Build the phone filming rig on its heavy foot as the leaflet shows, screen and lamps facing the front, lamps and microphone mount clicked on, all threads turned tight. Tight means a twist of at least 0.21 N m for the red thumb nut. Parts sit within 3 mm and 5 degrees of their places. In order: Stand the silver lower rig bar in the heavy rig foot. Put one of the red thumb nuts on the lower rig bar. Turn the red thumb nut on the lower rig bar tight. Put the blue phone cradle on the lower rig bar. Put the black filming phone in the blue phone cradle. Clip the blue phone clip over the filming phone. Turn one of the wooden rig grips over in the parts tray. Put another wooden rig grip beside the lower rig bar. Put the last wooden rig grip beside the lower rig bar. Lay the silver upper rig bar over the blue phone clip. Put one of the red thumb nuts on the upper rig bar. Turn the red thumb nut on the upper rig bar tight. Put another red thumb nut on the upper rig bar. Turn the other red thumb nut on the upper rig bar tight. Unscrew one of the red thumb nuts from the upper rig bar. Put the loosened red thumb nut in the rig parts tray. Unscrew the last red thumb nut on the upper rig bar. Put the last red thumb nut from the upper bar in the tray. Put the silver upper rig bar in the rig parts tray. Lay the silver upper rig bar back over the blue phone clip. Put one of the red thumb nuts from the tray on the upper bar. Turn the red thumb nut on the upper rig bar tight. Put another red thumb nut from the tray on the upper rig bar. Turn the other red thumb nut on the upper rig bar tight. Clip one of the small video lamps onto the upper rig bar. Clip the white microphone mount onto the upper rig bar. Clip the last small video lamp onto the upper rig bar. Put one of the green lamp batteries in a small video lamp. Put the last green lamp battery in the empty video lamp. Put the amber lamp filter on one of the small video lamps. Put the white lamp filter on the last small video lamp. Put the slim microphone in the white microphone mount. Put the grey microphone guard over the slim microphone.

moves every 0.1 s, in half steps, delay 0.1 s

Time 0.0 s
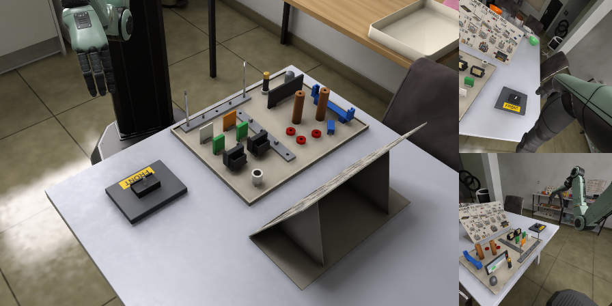C546 R420678496500600500537500407115t519487648i527625649m505626650r484626645e412689574

hold
B503500496
B509500486
B518500473
R499502496 B526499461
B532499451
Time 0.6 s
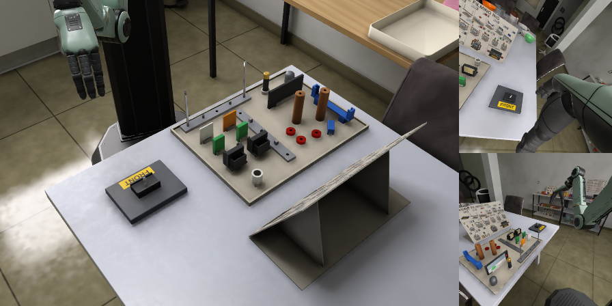C546 R414678491500600499532500405115t519487648i527625649m505626650r484626645e411689570

R497502496 B536498446
B538498443
B537498446
B533498451
B527499459
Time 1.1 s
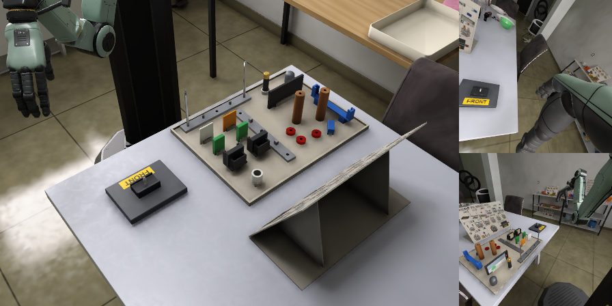C546 R387678475500600500511500401115t519487648i527625649m505626650r484626645e401689553

B520499471
B512500483
R505498503
R504498501
hold
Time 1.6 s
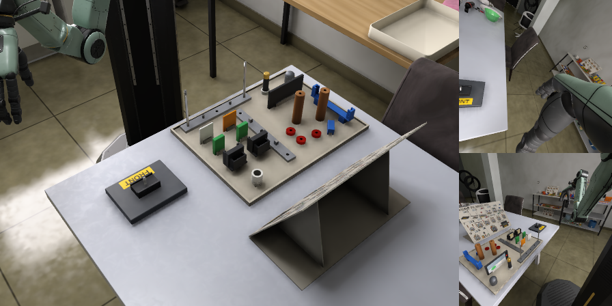C546 R377678470500600500504500400115t519487648i527625649m505626650r484626645e396689546

hold
hold
hold
hold
hold
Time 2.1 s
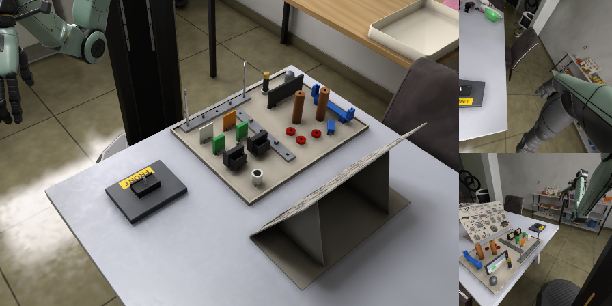C546 R377678470500600500504500400115t519487648i527625649m505626650r484626645e396689546

Ri499500500m500494500r500499500
Ri497500500m500466495r500479501
Ri494500500m501437471r500444487
Ri494500499m502442450r502428452
Rm503468450r503452441
